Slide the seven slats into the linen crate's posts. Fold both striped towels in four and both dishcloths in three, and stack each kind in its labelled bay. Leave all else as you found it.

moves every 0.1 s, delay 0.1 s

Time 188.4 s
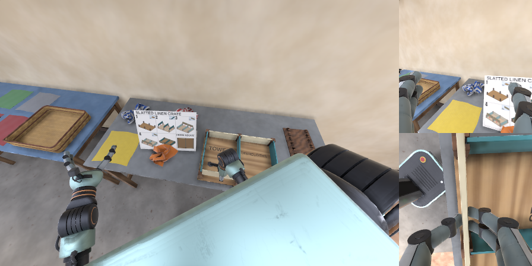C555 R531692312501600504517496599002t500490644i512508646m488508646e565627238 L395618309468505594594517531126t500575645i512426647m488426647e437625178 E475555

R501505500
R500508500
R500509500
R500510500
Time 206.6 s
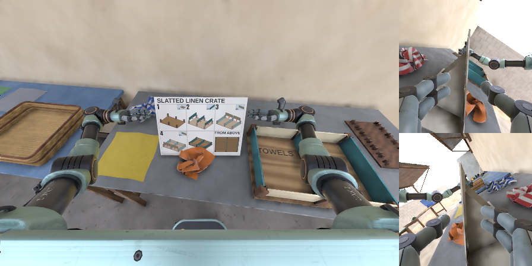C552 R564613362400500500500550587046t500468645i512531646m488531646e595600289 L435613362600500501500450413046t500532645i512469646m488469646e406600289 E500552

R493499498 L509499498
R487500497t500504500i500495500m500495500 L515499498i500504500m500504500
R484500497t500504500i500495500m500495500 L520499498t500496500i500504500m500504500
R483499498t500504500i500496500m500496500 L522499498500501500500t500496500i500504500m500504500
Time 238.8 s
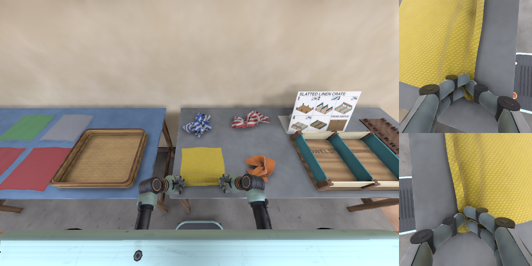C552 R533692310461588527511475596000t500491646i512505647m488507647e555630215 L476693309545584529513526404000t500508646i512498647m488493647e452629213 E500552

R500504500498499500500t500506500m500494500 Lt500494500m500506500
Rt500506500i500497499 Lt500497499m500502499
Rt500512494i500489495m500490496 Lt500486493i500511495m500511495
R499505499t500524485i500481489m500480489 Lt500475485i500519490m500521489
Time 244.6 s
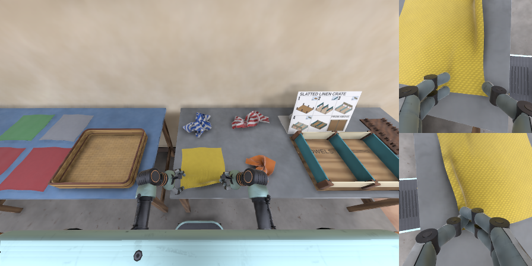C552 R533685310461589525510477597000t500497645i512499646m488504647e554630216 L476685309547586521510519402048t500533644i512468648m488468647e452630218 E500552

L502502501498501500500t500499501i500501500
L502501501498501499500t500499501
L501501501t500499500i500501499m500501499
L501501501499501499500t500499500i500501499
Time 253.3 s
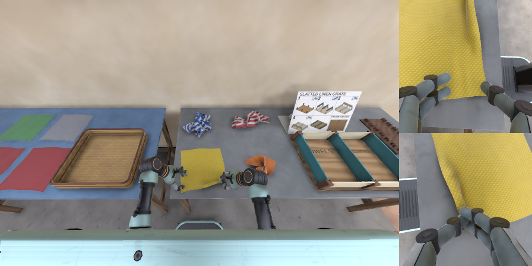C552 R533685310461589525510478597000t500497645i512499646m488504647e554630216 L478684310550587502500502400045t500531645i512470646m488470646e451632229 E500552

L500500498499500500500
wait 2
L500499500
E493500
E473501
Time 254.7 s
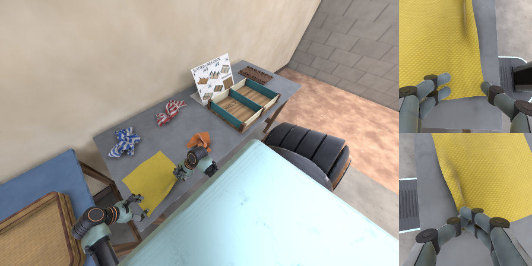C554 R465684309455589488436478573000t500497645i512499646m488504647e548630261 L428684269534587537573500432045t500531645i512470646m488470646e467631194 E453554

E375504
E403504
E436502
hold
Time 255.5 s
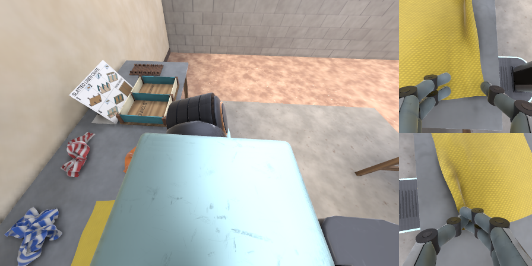C555 R424684269473589462404478517000t500497645i512499646m488504647e518629284 L420683215503587550600500493045t500531645i512470646m488470646e498631182 E414555

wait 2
E508499
E528496
E557492
E589487
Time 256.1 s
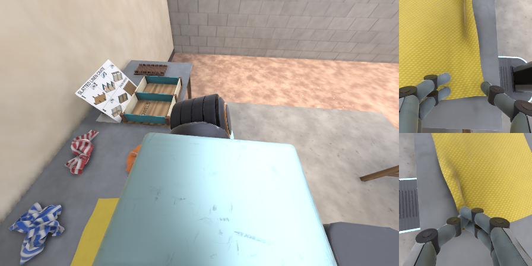C554 R426684273471589464405478522000t500497645i512499646m488504647e521629283 L419683219506587550599500487045t500531645i512470646m488470646e495631182 E417554

E617482
E641479
E656476
E663476
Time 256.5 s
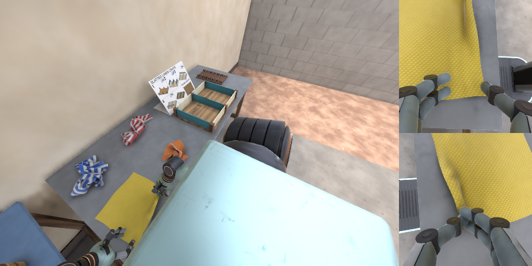C550 R455686303457589482427478564000t500497645i512499646m488504647e543631266 L424685258529587541581500442045t500531645i512470646m488470646e472633189 E446550

E658476
E647478
E625481
E597485
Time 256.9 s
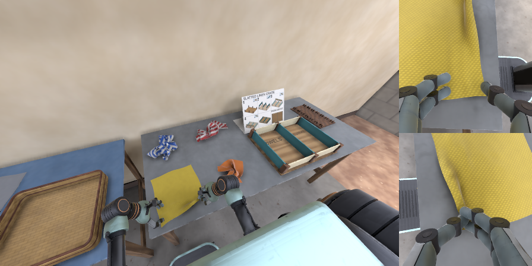C544 R509688314455589513482478596000t500497645i512499646m488504647e556633230 L457687299548587514528500404045t500531645i512470646m488470646e453635214 E484544

E563490
hold
hold
hold
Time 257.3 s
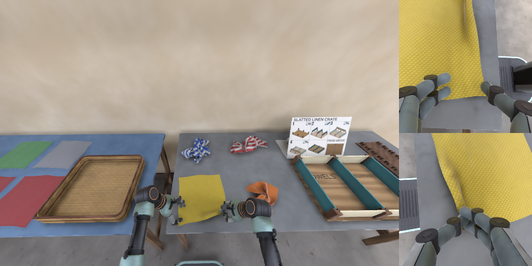C542 R532689308460589524509478597000t500497645i512499646m488504647e555634215 L478688307550587501501500400045t500531645i512470646m488470646e451636228 E499542

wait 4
L500500500
R500500501 L500500501 B499500500
R500500503 L500500502 B497500500
R500499504 L499500503 B496500500
R499499504 L499499504 B495499500
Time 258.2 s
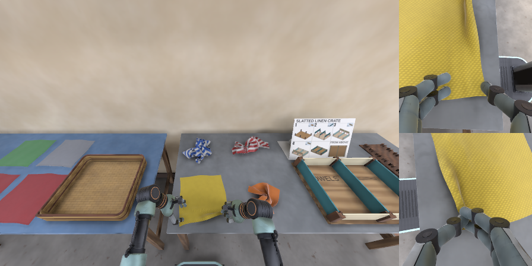C542 R533689308461589524510478597000t500497645i512499646m488504647e554634215 L478688308550587500500500400045t500531645i512470646m488470646e451636228 E500542

R499499506 L499499506 B494499500
R499500507 L500500507 B492499500
R500500508 L500500508 B491500500
R499499509 L499500509 B490500500
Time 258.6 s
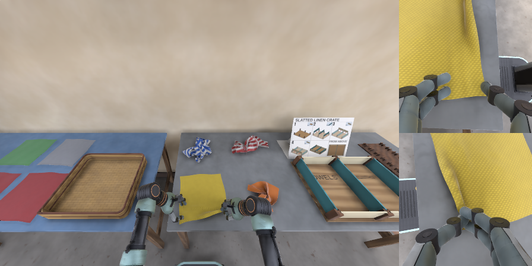C542 R532689311461589524510478597000t500497645i512499646m488504647e554634217 L478688310550587500500500400045t500531645i512470646m488470646e450636231 E500542

R499499510 L498499510 B489499500
R499500511 L498499512 B488499500
R499500512 L499500512 B488499500
R499499513 L500500513 B487499500
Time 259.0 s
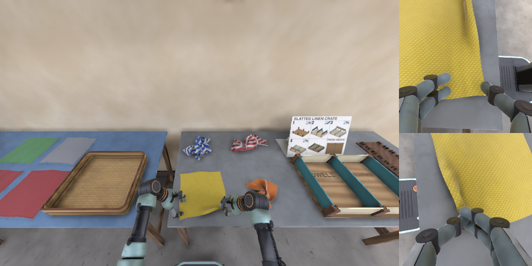C542 R532689316461589524510478597000t500497645i512499646m488504647e554635222 L478688315550587500500500400045t500531645i512470646m488470646e449636235 E500542

R498499514 L499500514 B485499500
R499500514 L499499514 B485499499
R499500514 L498499514 B484499499
R499499516 L498499516 B484499500
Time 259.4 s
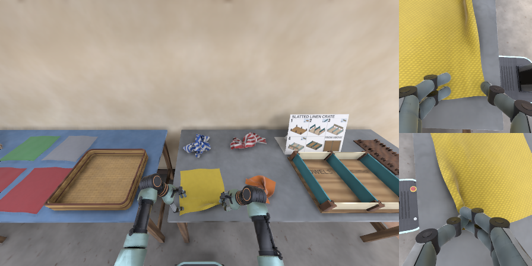C542 R531689322460589524510478597000t500497645i512499646m488504647e554636228 L477688321550587500500500400045t500531645i512470646m488470646e448636242 E500542

R499499517 L499500517 B483499500
R498499516 L499500516 B483499500
R499500516 L498499516 B483499500
R499500517 L498499516 B483498500
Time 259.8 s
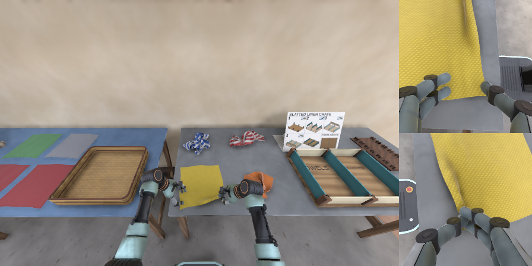C542 R531689329460589524510478597000t500497645i512499646m488504647e554636235 L477688328550587500500500400045t500531645i512470646m488470646e447635249 E500542

R499500517 L498499516 B483498500
R499499516 L499499516 B483499500
R499499516 L499499517 B483499500
R498499516 L498500517 B483499500
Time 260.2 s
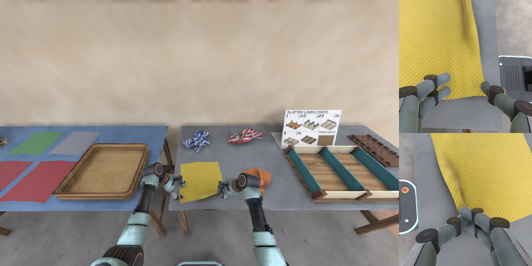C542 R530689336460589524510478597000t500497645i512499646m488504647e554636242 L476688335550587500500500400045t500531645i512470646m488470646e445633256 E500542

R498499515 L498500515 B483499500
R499499516 L499499515 B483499499
R499499515 L499499515 B484499499
R499499514 L499499515 B485499500
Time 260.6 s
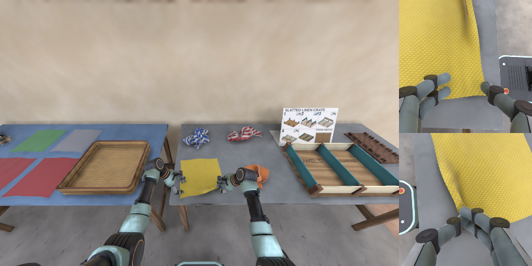C542 R530689343460589524510478597000t500497645i512499646m488504647e554634250 L475688342550587500500500400045t500531645i512470646m488470646e445630263 E500542

R499500514 L498499514 B486499500
R498499514 L498499513 B486499500
R499499512 L499499511 B487499500
R499499511 L499499511 B488499500
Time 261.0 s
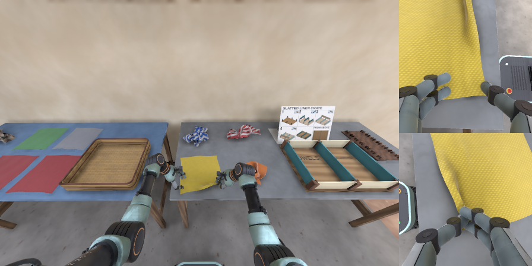C542 R529689350460589524510478597000t500497645i512499646m488504647e554633256 L475688349550587500500500400045t500531645i512470646m488470646e444627270 E500542

R499499510 L499499510 B489499500
R499500509 L499500510 B489499500
R499499508 L499500509 B490499500
R500499506 L499499507 B492499500
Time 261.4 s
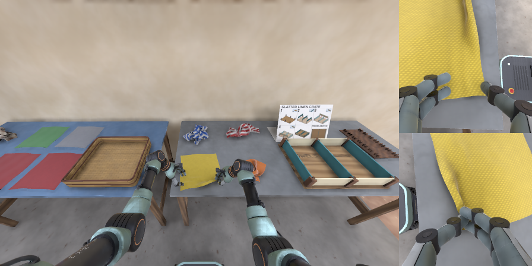C542 R529689354461589524510478597000t500497645i512499646m488504647e554631261 L474688353550587500500500400045t500531645i512470646m488470646e444624275 E500542

R500499506 L500499505 B493500500
R500500506 L500500505 B494500500
R499500504 L500499504 B496500500
R499499502 L499498502 B497499500
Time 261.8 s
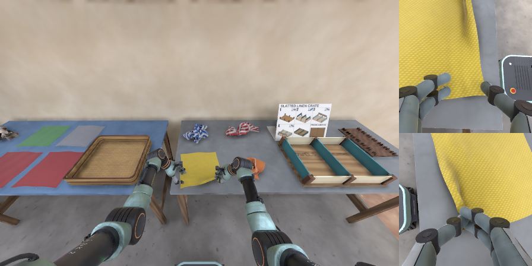C542 R528689357460589524510478597000t500497645i512499646m488504647e554630264 L474688356550587500500500400045t500531645i512470646m488470646e443622278 E500542

R500499501 L500500501
hold
hold
hold
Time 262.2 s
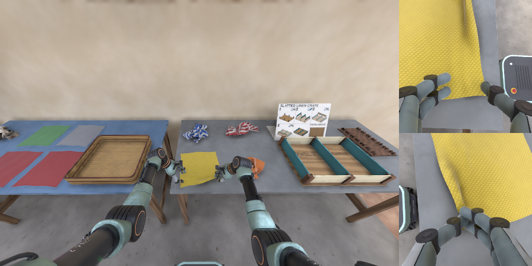C542 R528689358460589524510478597000t500497645i512499646m488504647e554630265 L474688357550587500500500400045t500531645i512470646m488470646e443622279 E500542

hold
R500499499
Re500505500 Le500505499
Re499509500 L500499499e500510499
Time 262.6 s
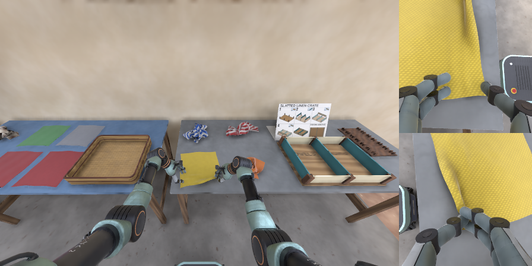C542 R528688358461589524510478597000t500497645i512499646m488504647e554630265 L474688357550587500500500400045t500531645i512470646m488470646e443621279 E500542

R500499499e499512499 Le500513498
Re499513500 L500498499e500514498
Re499515500 Le500517498
R500498499e499518501 Le500519499
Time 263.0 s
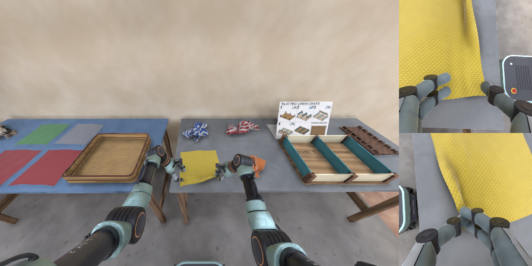C542 R528683358461589525510477597000t500497645i512499646m488504647e554629264 L474683357550587500500500400045t500531645i512470646m488470646e444621278 E500542

Re499520501 Le500521499
Re499520502 Le500521500
Re499520503 Le500521501
Re499520503 Le500520501
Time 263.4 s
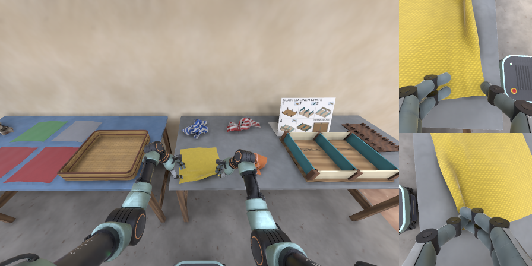C542 R528674358461589525510477597000t500497645i512499646m488504647e553629264 L474674357550587500500500400045t500531645i512470646m488470646e444622277 E500542

Re499519503 Le500520502
Re499519504 Le500519502
Re499519504 Le500519503
R500500499e499518505 Le500518503
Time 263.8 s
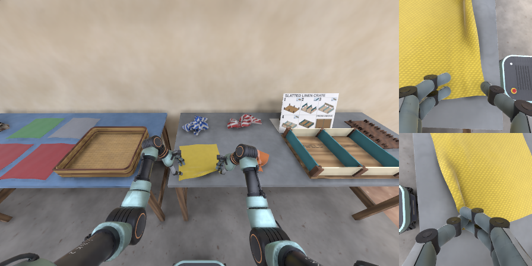C542 R528665358461589525510477597000t500497645i512499646m488504647e553628266 L474665357550587500500500400045t500531645i512470646m488470646e444621278 E500542

Re499516505 Le500516503
Re499513504 Le500513503
Re499511504 L500500499e500511503
Re499508503 Le500508502
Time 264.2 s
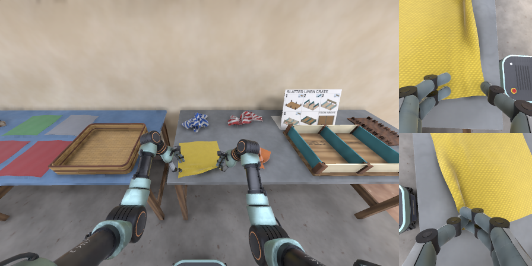C542 R528658358461589525510477597000t500497645i512499646m488504647e552628267 L474658357550587500500501400045t500531645i512470646m488470646e444621279 E500542

R500500500 L500501499
Re500503501 Le500503501
R500501499
hold
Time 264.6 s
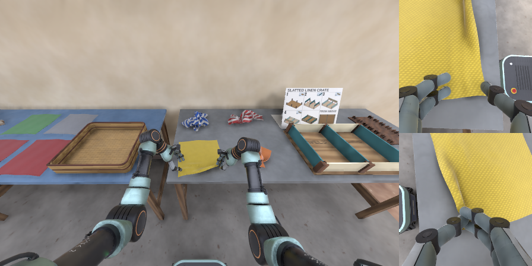C542 R528656358461589525510477597000t500497645i512499646m488504647e552628268 L474656357550587500500500400045t500531645i512470646m488470646e444621279 E500542

hold
L500499499
hold
R500499500 L500499500 B499500500
R500499502 L500500502 B497500500
R499499504 L500500505 B495500500
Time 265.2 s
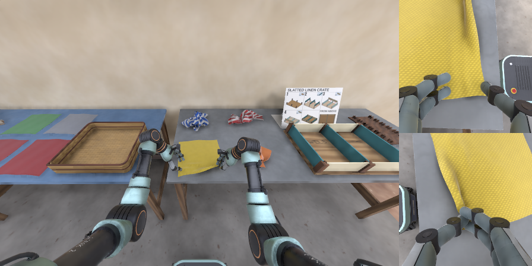C542 R528656358461589524510478597000t500497645i512499646m488504647e552628268 L474655357550587500500500400045t500531645i512470646m488470646e444621279 E500542

R499499507 L499499507 B492500500
R499499509 L499499509 B490499500
R500500510 L499500510 B488499499
R500500512 L499499512 B486499499
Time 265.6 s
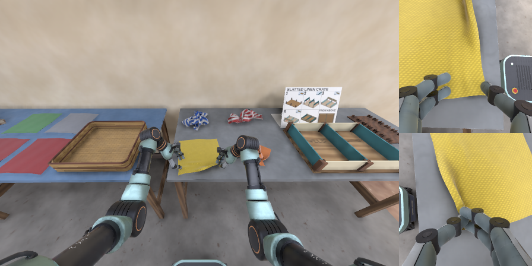C542 R528656361461589524510478597000t500497645i512499646m488504647e552626271 L474656361550587500500500400045t500531645i512470646m488470646e444619282 E500542

R499499514 L499499513 B485500499
R498498514 L499499514 B485499500
R498499514 L499499514 B484499500
R499500514 L499500514 B485499500
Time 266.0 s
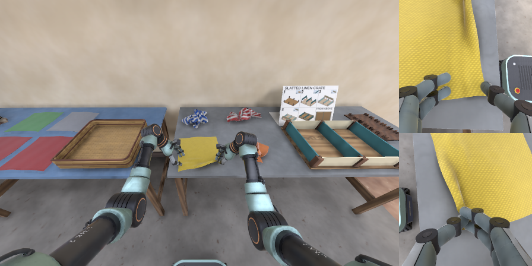C542 R528656367460589524510478597000t500497645i512499646m488504647e553624276 L473656367550587500500500400045t500531645i512470646m488470646e443615288 E500542

R500500512 L499499512 B486500499
R499499511 L498499511 B488500500
R499499510 L499500510 B489499500
R500499507 L499500507 B492499500
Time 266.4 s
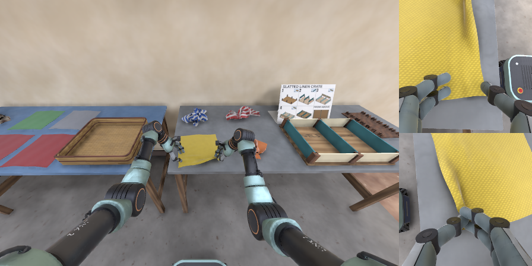C542 R527656373460589524510478597000t500497645i512499646m488504647e553620281 L473656372550587500500500400045t500531645i512470646m488470646e443610293 E500542

R501500505 L500499504 B494500500
R500500503 L500499502
hold
hold
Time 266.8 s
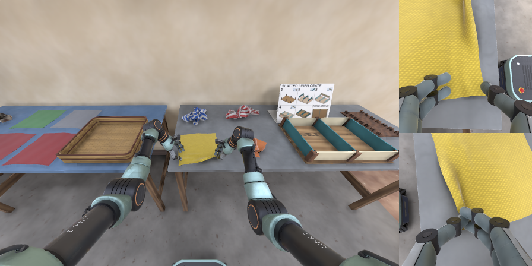C542 R527656376460589524510478597000t500497645i512499646m488504647e553618283 L473656375550587500500500400045t500531645i512470646m488470646e442607295 E500542

hold
hold
hold
hold
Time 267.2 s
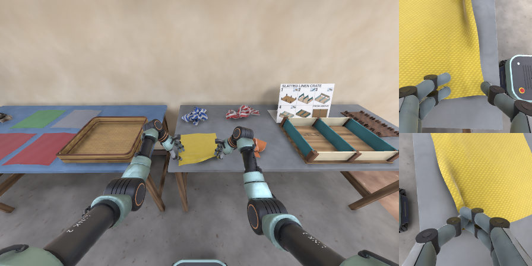C542 R527656376461589524510478597000t500497645i512499646m488504647e553618283 L473656375550587500500500400045t500531645i512470646m488470646e443607295 E500542

L500499499500500502500
L501499499500500504500
L502499498500500506500
L503499498500500508500
L503500498501500510500
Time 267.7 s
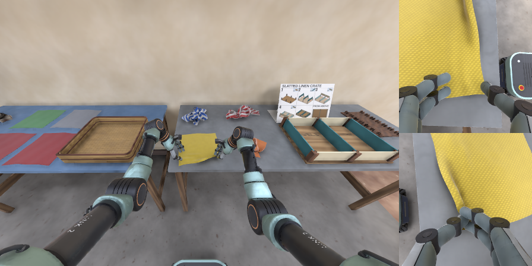C542 R527656376461589524510478597000t500497645i512499646m488504647e553618283 L473656374545589500500500400045t500531645i512470646m488470646e444607295 E500542

L503500498501500512500
L503501497500500514500
L502501498500499514500
L502503498500499513500
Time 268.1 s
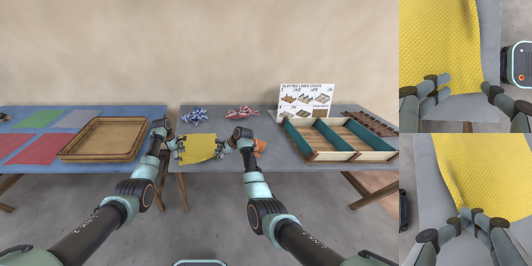C542 R527656376461589524510478597000t500497645i512499646m488504647e553618283 L474656374530595501500501400045t500531645i512470646m488470646e450607294 E500542

L502504498501500513500
L502505499501500513500
L502506499500500513500
L502508499500500510500
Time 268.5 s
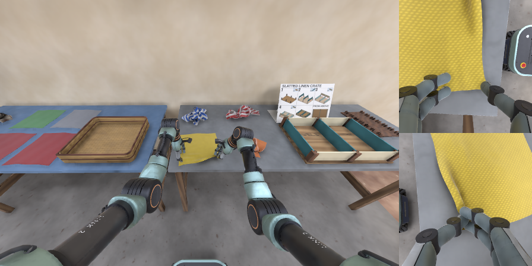C542 R527656376461589524510478597000t500497645i512499646m488504647e553618283 L474658374511599501500501400045t500531645i512470646m488470646e457606294 E500542

L501510499500500507500
L500511499
L500511499
hold
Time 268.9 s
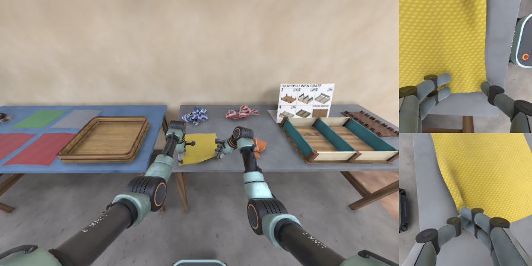C542 R527656376461589524510478597000t500497645i512499646m488504647e553618283 L474662374500600501500501400045t500531645i512470646m488470646e460604295 E500542

L500502499
hold
hold
L500500500t500496500i500504500m500504500
L500501501t500488500i500512500m500512500
